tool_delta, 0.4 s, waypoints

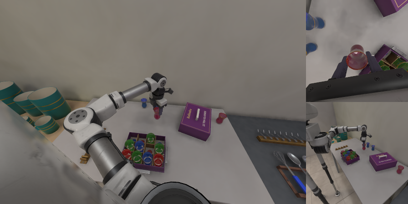R 29 481 468, 0 100 1, 61 1 -79, 49. Base. Camera 632, 0 65 76, 100 0 0

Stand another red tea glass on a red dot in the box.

R339549481498499500495 B500500500
